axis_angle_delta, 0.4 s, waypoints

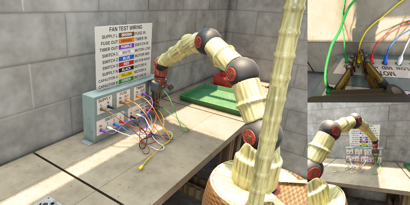R 730 -353 74, 17 -10 -98, -1 99 -10, 11. Base. Camera -177 928 681, 55 -76 -35, -80 -60 4

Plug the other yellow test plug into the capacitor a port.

position: 0.3 0.0 0.2; rotation: -0.13 -0.99 -0.08 0.8; gripper: 3.4
base: 0.0 0.0 0.0
